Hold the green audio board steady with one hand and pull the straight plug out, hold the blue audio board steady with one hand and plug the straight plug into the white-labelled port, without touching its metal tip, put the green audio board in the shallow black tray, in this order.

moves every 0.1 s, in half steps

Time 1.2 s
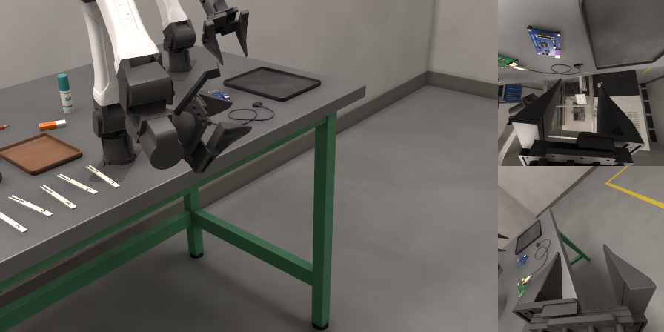C527 R490603494571548552544528415075 L487611611537575445591484539066

L393512385526564517500
L399512380526564515500
L401516378528566515500
L401518384528566513500
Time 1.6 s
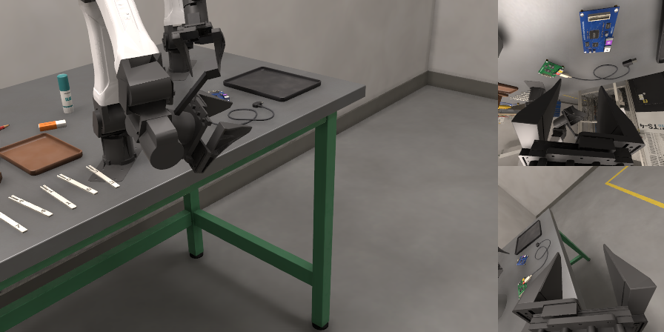C527 R490603494571548552544528415075 L470612591509585449599489499066

L399518388528566511500
L399518388528566509500
L403520386528566509500
L422534408524554507500
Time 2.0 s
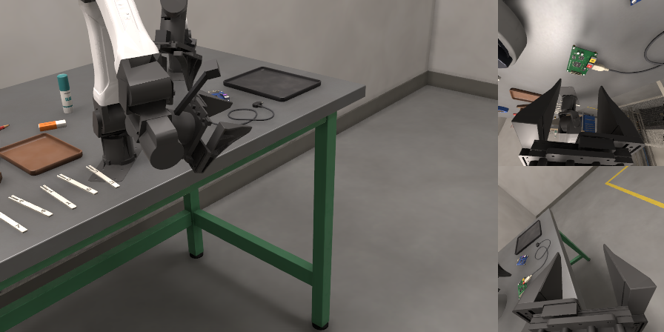C527 R490603494571548552544528415075 L454615571488592464592497461066

L447554445516534504500
L470556483510518502500
hold
L494514494
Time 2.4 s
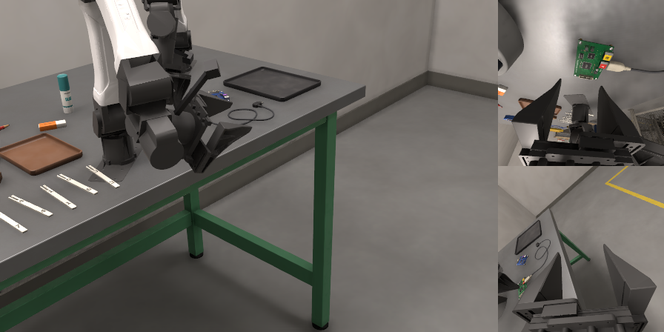C527 R490603494571548552544528415075 L449622567484594470588500452066

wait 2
L500506500
L514512504504494500500
L526520509508490498500
L526524509508490498500
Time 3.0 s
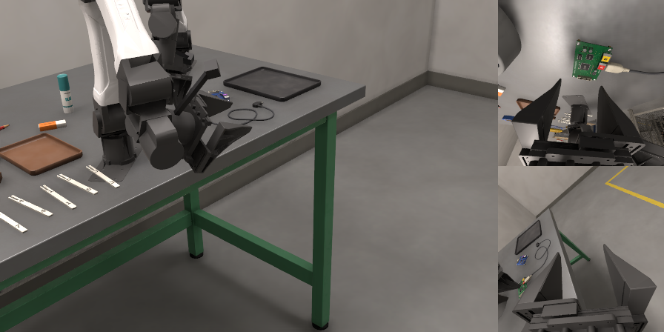C527 R490603494571548552544528415075 L451623567485595471589500454066

L518524506
L508526504
L506530502500500500500
L504532502
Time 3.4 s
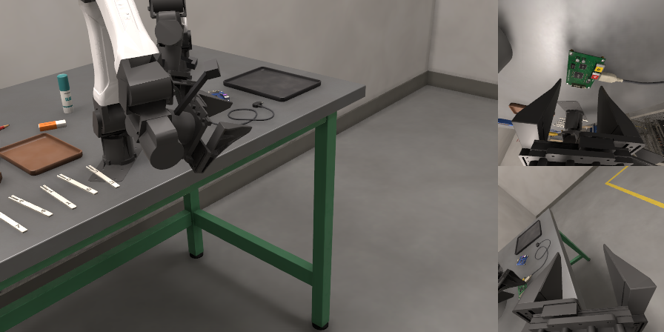C527 R490603494571548552544528415075 L453627568486595472590501456066

L502528502
L502520502
hold
hold
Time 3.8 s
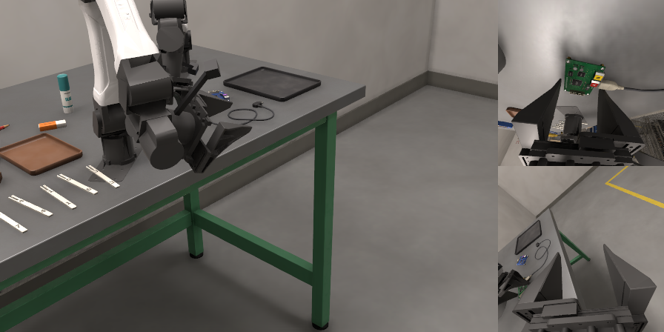C527 R490603494571548552544528415075 L453630568486595472590500456066

hold
L500506500502500502476
hold
L500504500
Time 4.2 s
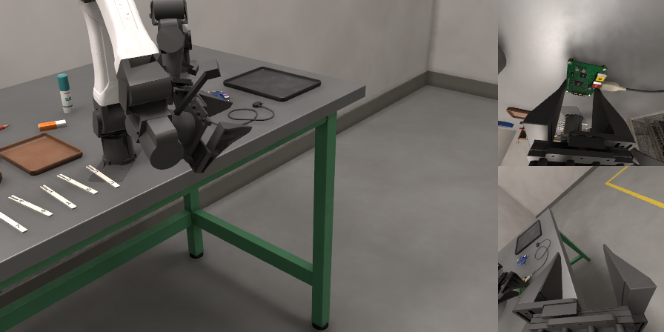C527 R490603494571548552544528415075 L453630568485595473590501456049

hold
L502504500
hold
L506492498500494500490
L514472496500482498500
L526466487500464498500
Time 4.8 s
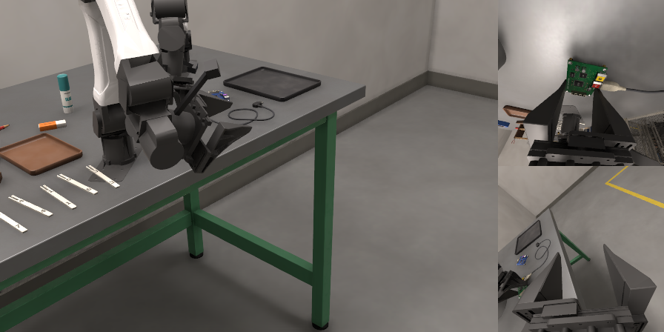C527 R490603494571548552544528415075 L454629568487595473592501461048

L538476479498446498500
L547488473498434498500
L551498477500428500500
L553502479502428500500
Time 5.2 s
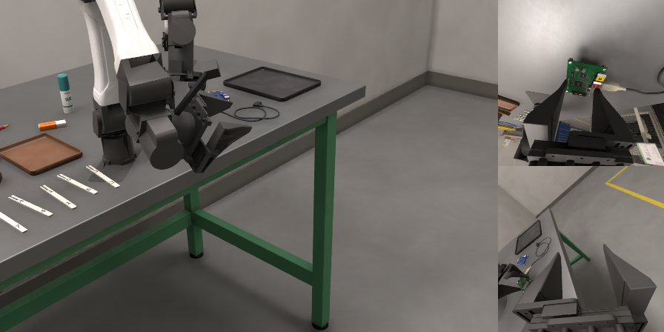C527 R490603494571548552544528415075 L462627564499595470600501498048

L552502481502432500500
L544508485500446498500
L532520489500464498500
L520528498500480500500
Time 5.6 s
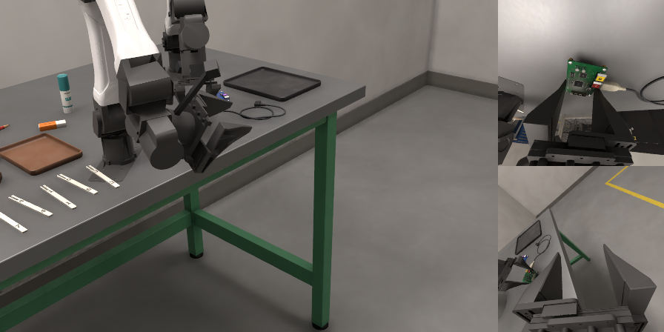C527 R490603494571548552544528415075 L468629562507596471596500527048

L508524504502490500500
L504516508504496500500
L502512510
hold
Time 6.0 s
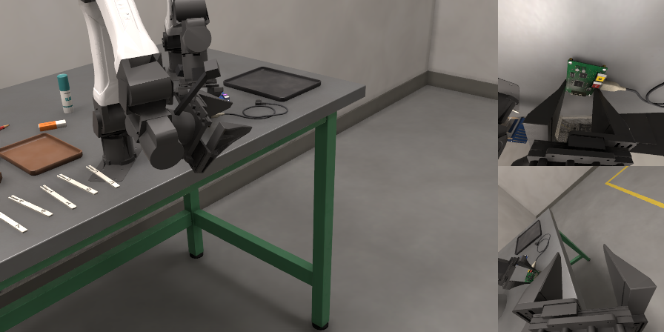C527 R490603494571548552544528415075 L468630562508595471596501529048

L502514510
hold
hold
hold
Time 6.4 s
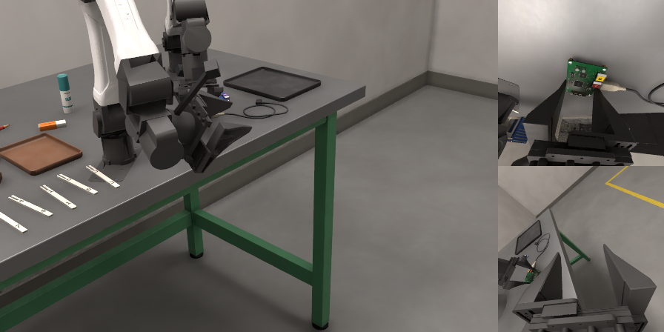C527 R490603494571548552544528415075 L468630562508595471596501529048

hold
hold
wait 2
L502514510506498500517
hold
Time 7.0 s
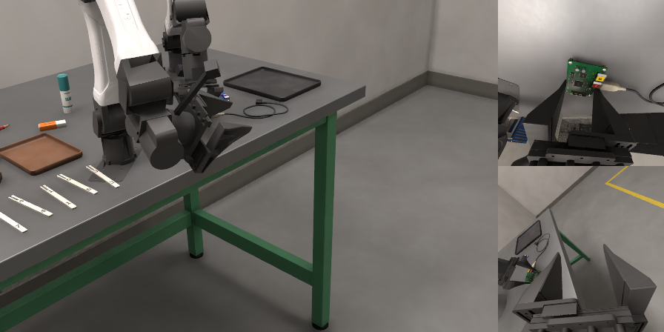C527 R490603494571548552544528415075 L468630562508595471596501529053

hold
L502510510504498500500
L502506508502498500500
L506494504500498502500
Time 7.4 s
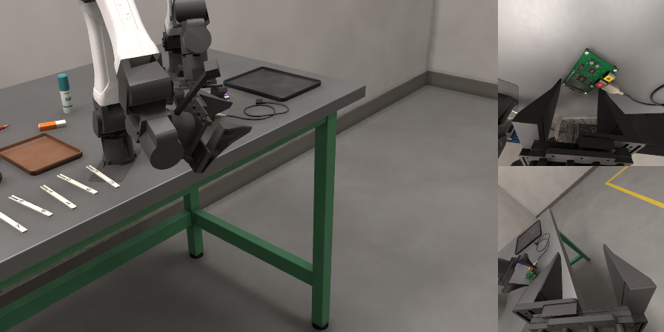C527 R490603494571548552544528415075 L468630562508595471596501529065

L508484502498500502500
L506472502
L504462498
L504450494
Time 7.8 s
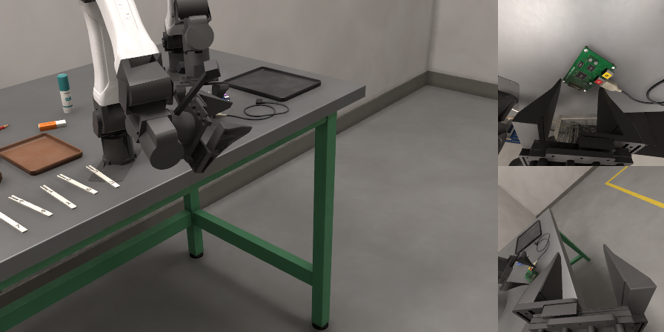C527 R490603494571548552544528415075 L469628563507596472596502529065

L506452492
hold
hold
L502488500
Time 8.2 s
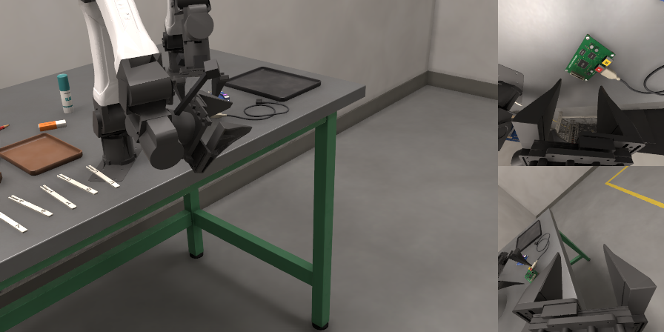C527 R490603494571548552544528415075 L469623562507596471596502529065

hold
R500502500500500500460 L502490498498500498466
R502504502500498502460
R504504504500496502460
R504504504498496502460
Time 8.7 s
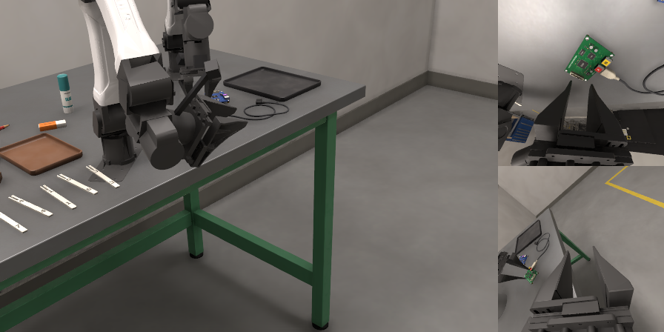C527 R491603494570548553544529415033 L469623562507596471596501529031

R506502504498494502467
hold
R506502504498494502500
R504502506498494502500
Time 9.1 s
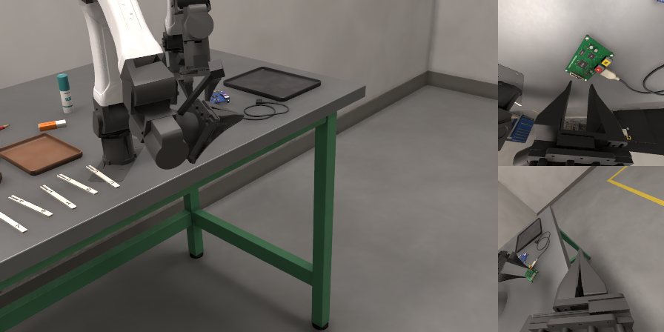C527 R491603495568549554546528416000 L469623562507596471596501529031

R506502508498492502500
R506502508496492502500
R508502510496490502500
R508502512496488502500
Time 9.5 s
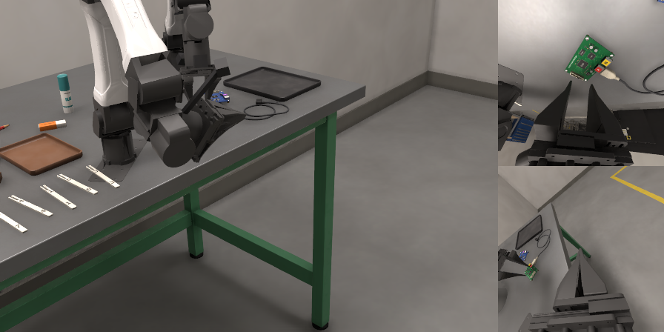C527 R492604496566550556550527418000 L469623562507596471596501529031

R510500514494486502500
R510500516494486502500
R512502516494484502500
R512504518492482502500
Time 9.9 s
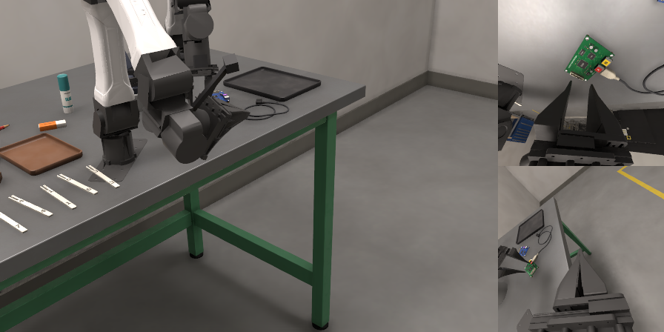C527 R494604499561553560555526421000 L469623562507596471596501529031

R514502518492480502500
R516502520492480502500
R516502520492478502500 L502490500
R517500524490476502500 L500490500498498500500
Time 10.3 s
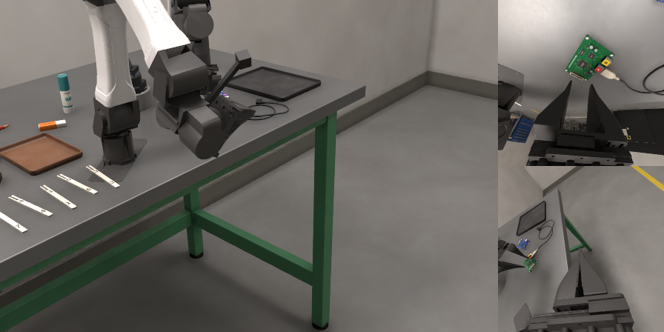C527 R497604502553556563564523426000 L469623562507595471596501529031

R517500524490476502500 L500492502
R519500526490474502500 L500494502
R519502528490472502500
R519502530488470502500 L500494502498498500500
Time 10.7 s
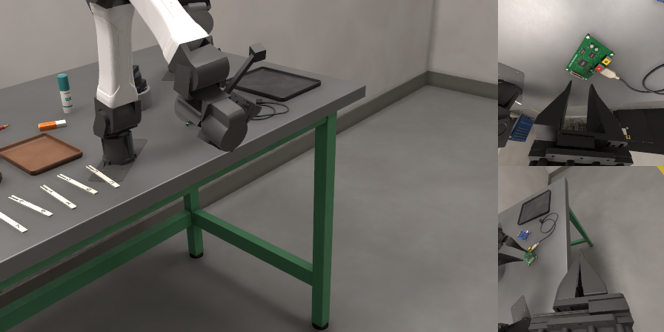C527 R500604506543561567573520435000 L469622562507595471596502529031

R517502530488468502500 L496494504
R515504532488466502500 L496494504
R511504532488464502500 L496496506
R507504534486462502500 L494496506
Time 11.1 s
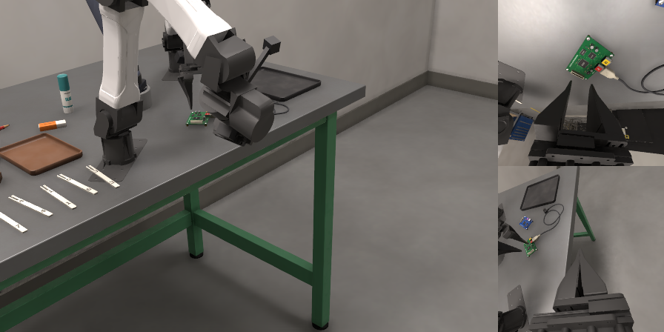C527 R503605511529566569584516449000 L469622562508595470595502530031

R503502534486460500500 L492496510500502500500
R501502534486458500500 L490494512
R497504534486456500500 L490494516500500500500
R493506536486454500500 L490494520
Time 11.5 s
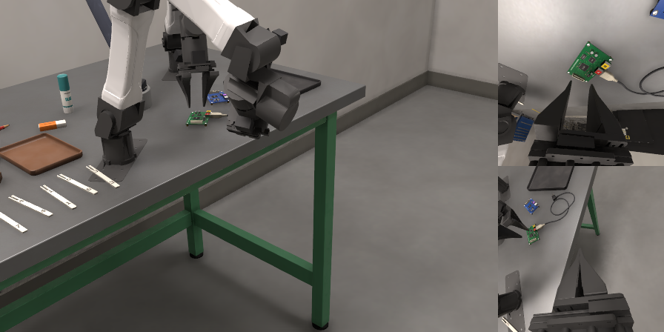C527 R504605517513572569594513469000 L467621565507595471596502530031

R485506538484452500500 L491494524500498500500
R477504539484450500500 L489492528500496502500
R469502539484448498500 L487492532
R461500539484446496500 L483490538500496502500
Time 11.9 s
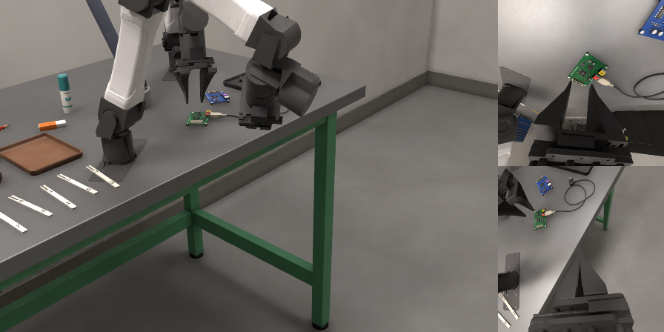C527 R501606523495578563599511495000 L466620569507596471595503531031

R451500539484444496500 L485488548500496502500
R441502539484442496500 L489486556500494502500
R431502540484440494500 L490486564502492502500
R419502540484438494500 L490488568502492504500
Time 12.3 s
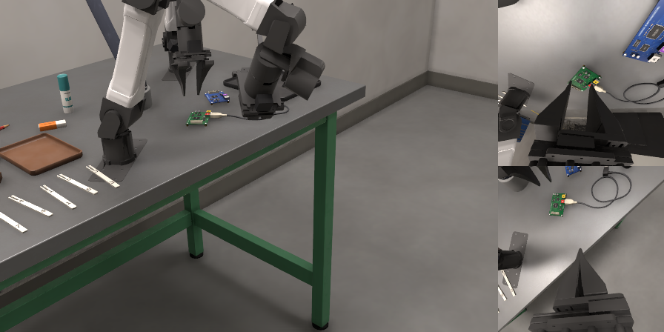C527 R492606531477583550596510528000 L464618578507596472594503534031

R409502540482436494500 L494488572502492504500
R403504538482434492500 L500486576504492504500
R397504535484432492500 L506484578504490504500
R389504533484430492500 L516486580504488506500
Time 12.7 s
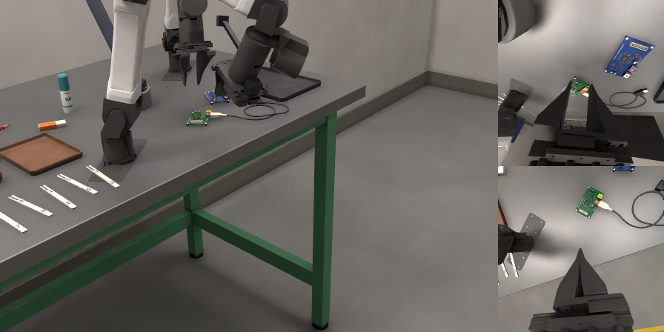C527 R476606538465588531579511560000 L464616590506596474592504539031

R383506531484428492500 L530486579504486508500
R381508533484428492500 L546486575506482510500
R381510529484426492500 L562486569506480510500
R383512527484424490500 L573492560508478512500
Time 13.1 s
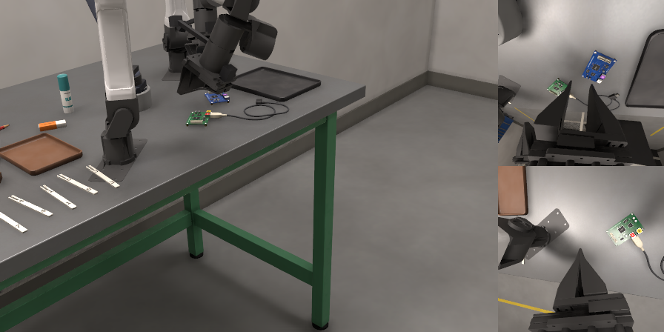C527 R456607545460591506548515586000 L471614603504597477588507548031

R391514527484422490500 L583494550510474514500
R403516530484422490500 L593488532510470516500
R419516528482420492500 L598484512510464516500
R433514526482418492500 L596482494514454520500
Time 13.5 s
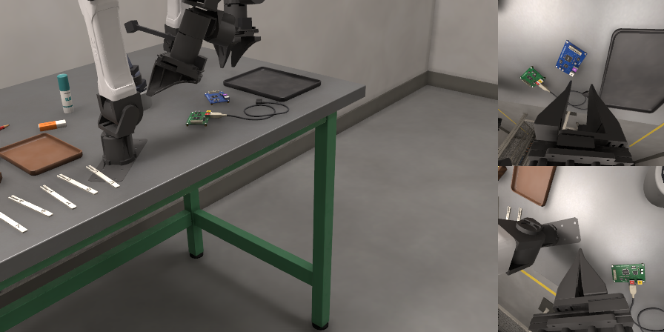C527 R439609551468593481506522597000 L486612609499599484577511563031

R451512523480416492500 L579484470519446522500
R477512531480414492500 L551484441521442524500
R503512536482414490500 L516484418523440523500
R527516539482414490500 L484484400523440523500
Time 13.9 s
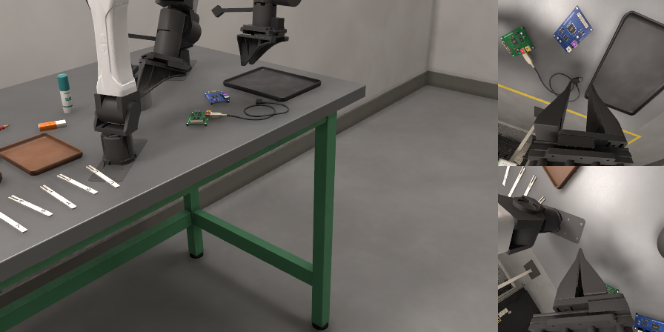C527 R434612556488590459460533585000 L496609600490599494551510585031

R551518539482414488500 L461490381516442520500
R573520540484412488500 L457496361506444512500
R593522538484416488500 L453508359500450506500
R613524537484422488500 L445520377500458506500
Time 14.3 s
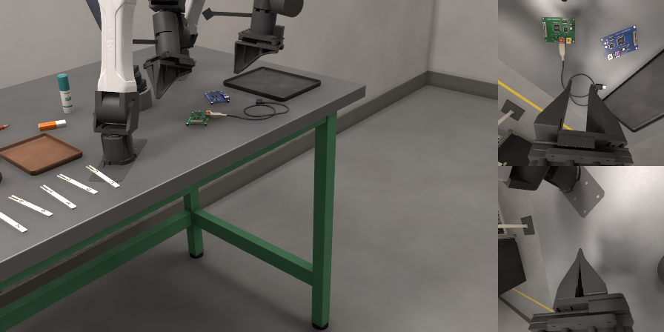C527 R445615562517585451427544552000 L490607579484599495520508598031

R607534529486434490500 L436532424508470510500
R580550514490454492500 L433536480516482516500
R548552503494472496500 L444528513518492514500
R524536495 L462522521514498510500
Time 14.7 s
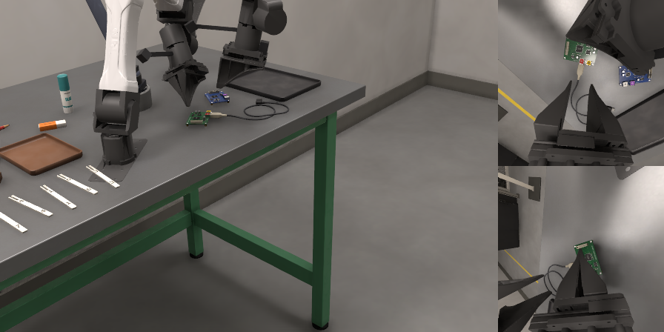C527 R459622565536581454417551524000 L480612572478598500506502600031

R510518496
hold
hold
R510506514510486508500 L498514494502500502500
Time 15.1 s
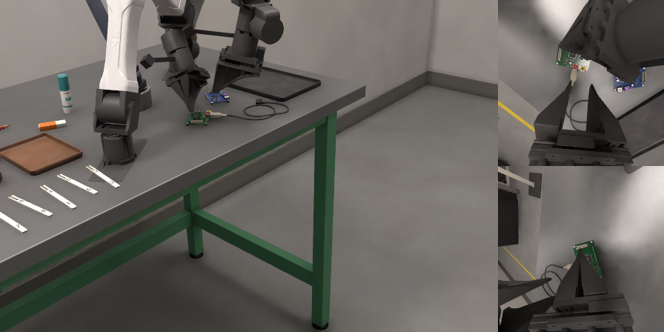C527 R460624565537581454417551522000 L478614573476597503506498600031

R517510532520472514500 L498536488504500504500
R519510540524466517500 L498556484506500506500
R515510538522470515500 L498564484506502506500
R511512524512480512500 L496558486506502506500
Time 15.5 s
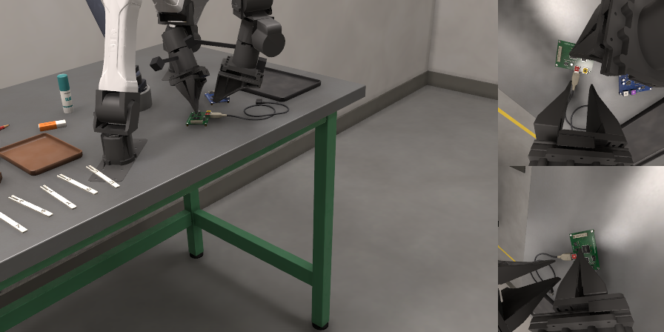C527 R463625570537588470410542514000 L478621571474596506507495600031

R504516512504488508500 L496544490
R500518504 L498532494
R498520500 L500526496
R498522500502502502500 L498524498
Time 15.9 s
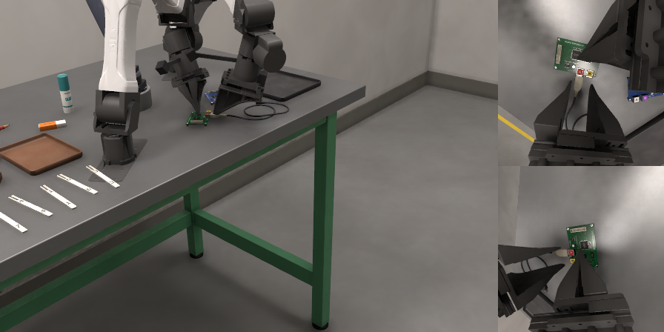C527 R463628572536590474409539510000 L478627570473596507507494600031

R496520502502502504500 L494522498
R492520506504502504500
R490522508504502506500
R492522506504504506500 L498506500
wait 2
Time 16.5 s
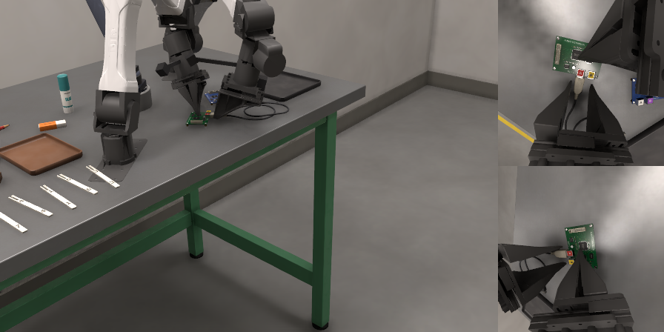C527 R463629572535590474409539511000 L478629570473596508507494600031

hold
R486528514508504508500 L496504498502500502468
R479534523512506514500 L496504496
R461548525515510522500 L498502496
R441562527517510530500
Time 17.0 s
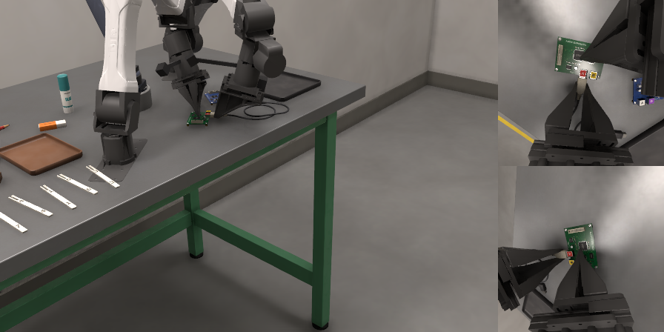C527 R463629573535590475408539511000 L477630570473596508507494600014

R435566530517512534500
R431568530517512536500
R431568530
R431568528
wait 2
R407584534521514549500 L546502497496498484500
R385598541524518561500 L592502494489494470500
R373600537524520565500 L618508491487494460500
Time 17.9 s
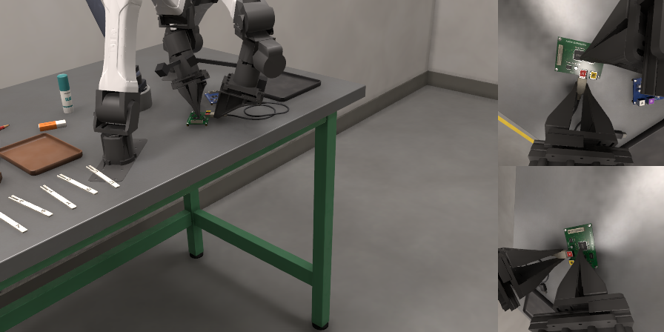C527 R463630574535591477408538512000 L479630569474596507506494600014

R367598533522522569500 L638514491487492454500
R367596531 L650516490487490450500
L658516492487488448500
L656514494489490448500
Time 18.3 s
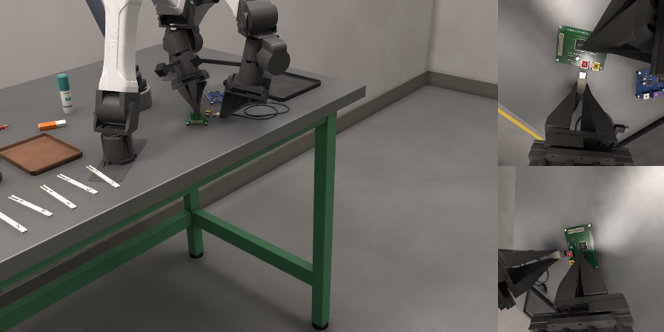C527 R462630574533591477408537513000 L487631569483598504505497600014

R377596535522520565500 L596508500495494470500
R403592542523518555500 L502506496504504498500
R425588548527516547500 L434502494507510522500
R443578545525514537500 L414496500509510532500
